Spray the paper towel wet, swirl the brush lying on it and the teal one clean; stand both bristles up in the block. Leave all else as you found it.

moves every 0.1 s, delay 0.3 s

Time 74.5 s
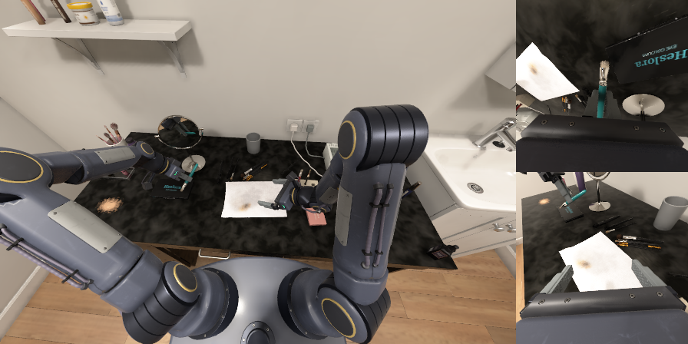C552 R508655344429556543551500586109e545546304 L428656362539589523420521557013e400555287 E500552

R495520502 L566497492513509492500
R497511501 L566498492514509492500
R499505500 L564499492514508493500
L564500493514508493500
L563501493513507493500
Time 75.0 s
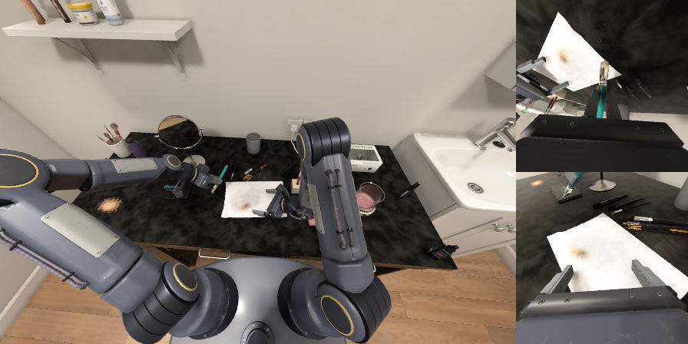C552 R503674345429557541550500587109e535563319 L459654359555577532433518572013e398558289 E500552

L558505493512506493500
L550508493511505495500
L535512493508503497500
L522516494504502498500
L510513496
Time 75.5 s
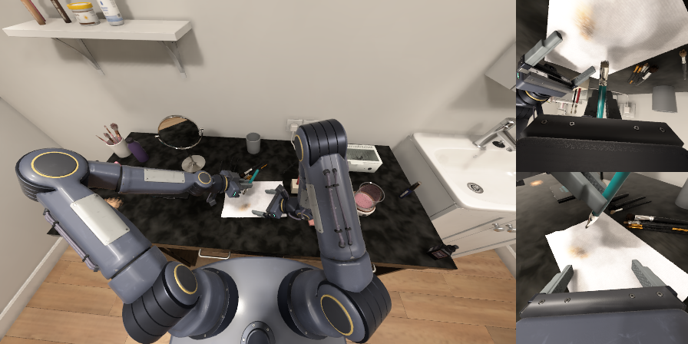C552 R503676345429557541550500587109e534565320 L493655355569560540446506584013e397574305 E500552

L504508498501500500500
L501504499
hold
hold
hold
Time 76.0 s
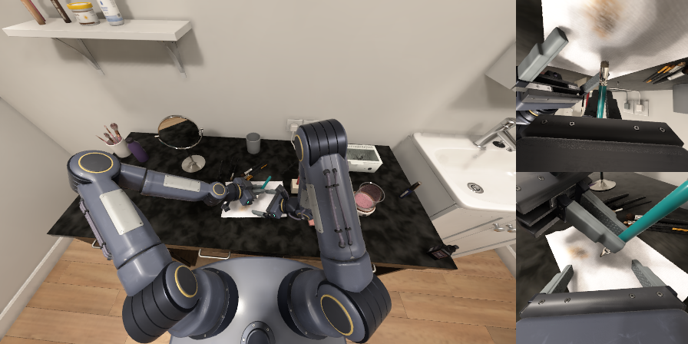C552 R503675345429557541550500587109e534565320 L506662353573553543450500586013e401585315 E500552

L511503499500500500505
L520507499
L512508500
L499504502
L489501507
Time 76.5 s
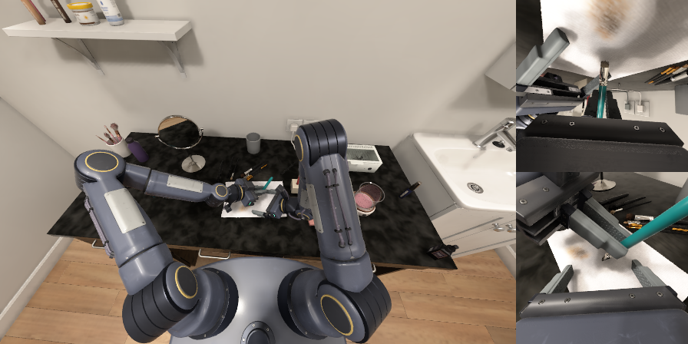C552 R503675345429557541550500587109e534565320 L509663353573553543450500586013e402586317 E500552

L487500512
L487500516
L489500517
L491500518
L494499518500500500505
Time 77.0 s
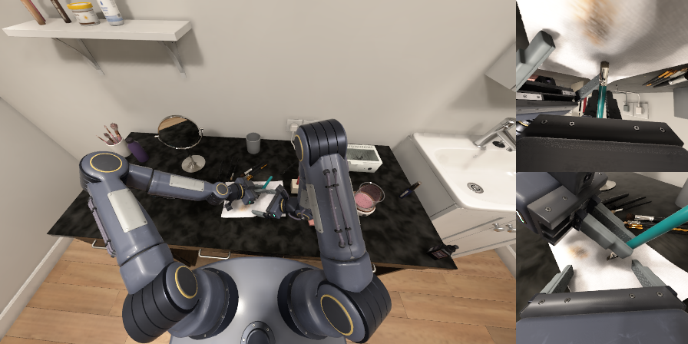C552 R503675345429557541550500587109e534565320 L507665357573553543450500586013e402588318 E500552

L499497515
L504495509
L512493493
L517493477
L514499465
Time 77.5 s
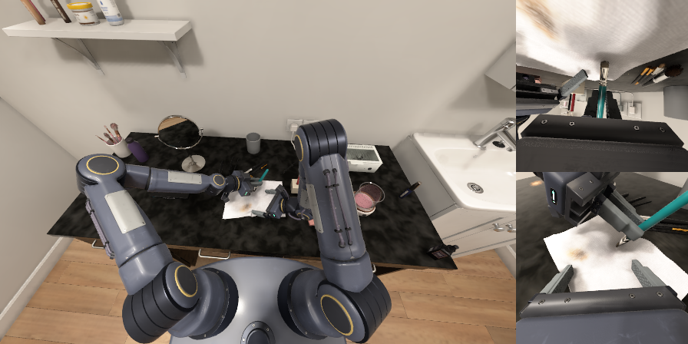C552 R503675345429557541550500587109e534565320 L504665365573553543450500586013e400590317 E500552

L507505463
L499506476
L494504492
L490502505
L488500512
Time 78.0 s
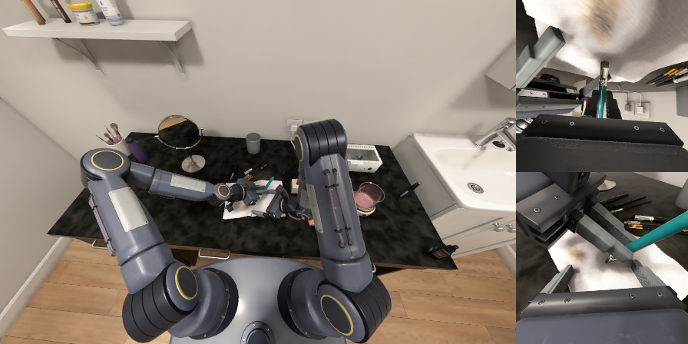C552 R503675345429557541550500587109e534565320 L509664352573553543450500586013e404586319 E500552

L487500517
L489500518
L491500518
L494499518
L499498515
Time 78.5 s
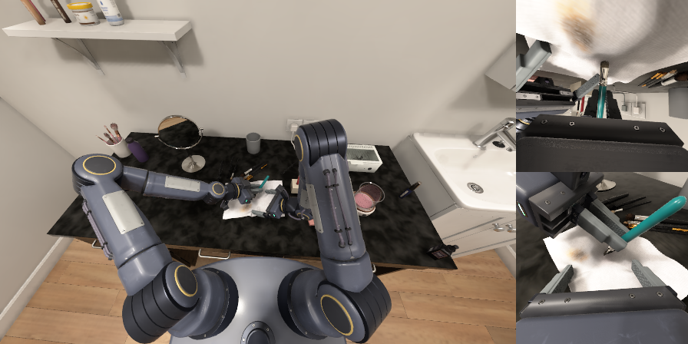C552 R503675345429557541550500587109e534565320 L503665357573553543450500586013e399588316 E500552

L505495509
L512493492
L517493477
L513499466e506495503
L507504464e500503501
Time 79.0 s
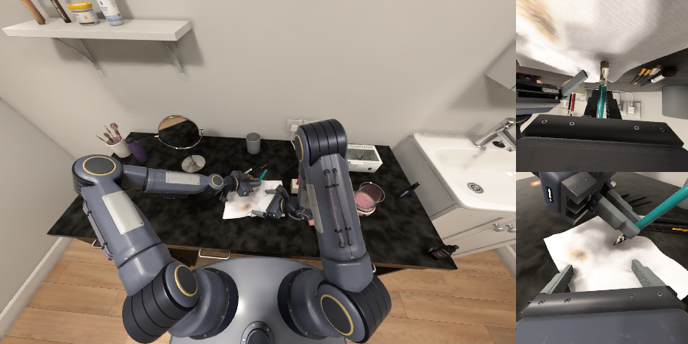C552 R503675345429557541550500587109e534565320 L503664364573553543450500586013e399589316 E500552

L499506476
L494504492
L489502506
L488500512
L488500515
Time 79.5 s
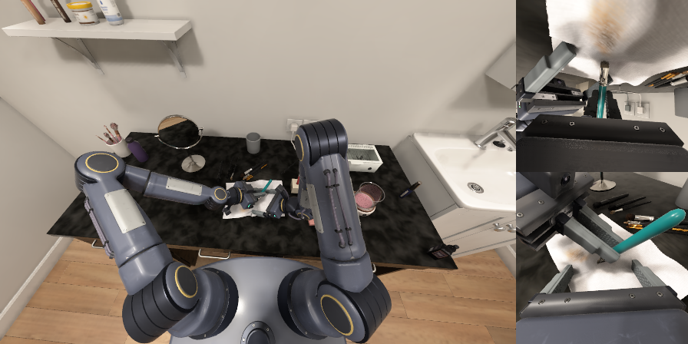C552 R503675345429557541550500587109e534564320 L506665350573553543449500586013e401587317 E500552

L489500518
L491500519
L494499518
L499497514
L505495508
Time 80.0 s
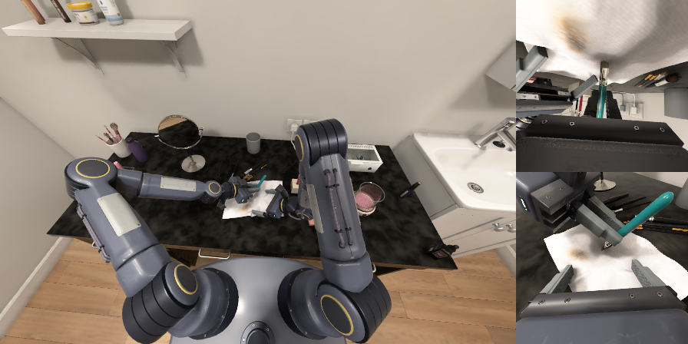C552 R503675345429557541550500587109e534564320 L500665358573553543450500586013e396589314 E500552

L512493493
L517494477
L514499466
L507504464
L499506475
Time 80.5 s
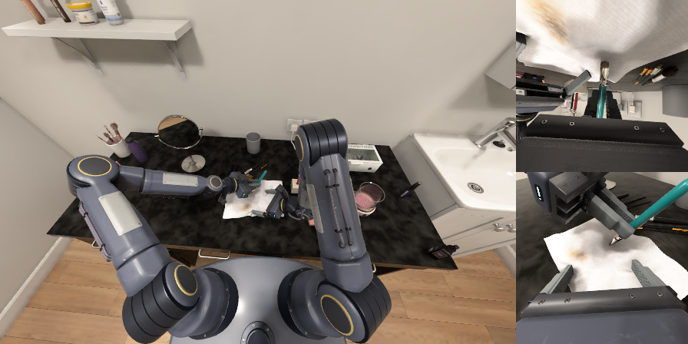C552 R503675345429557541550500587109e534564320 L502663361573553543450500586013e398588314 E500552

L494504492
L490502506
L487500513
L487500516
L489500517
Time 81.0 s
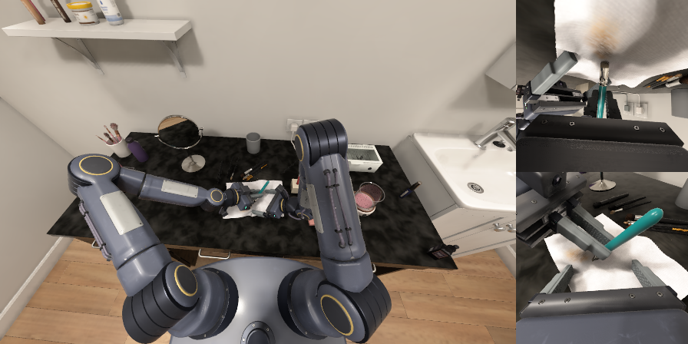C552 R503675345429557541550500587109e534564320 L503665350573553543450500586013e399587315 E500552

L492500518
L494499519
L499497515
L504495508
L512493492
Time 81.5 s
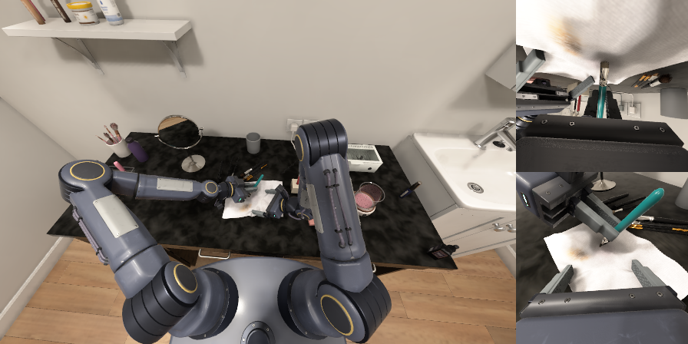C552 R503675345429557541550500587109e534564320 L498665359574553542450501586013e394589312 E500552

L517494477
L514499466
L507504464e499503501
L499506476
L494505493
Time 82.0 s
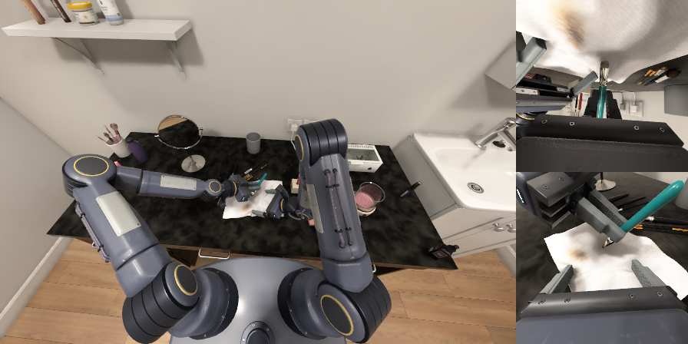C552 R503675345429557541550500587109e534564320 L502663356573553543450500586013e398586313 E500552

L490502506
L487500512
L487500516
L489500517
L492500518
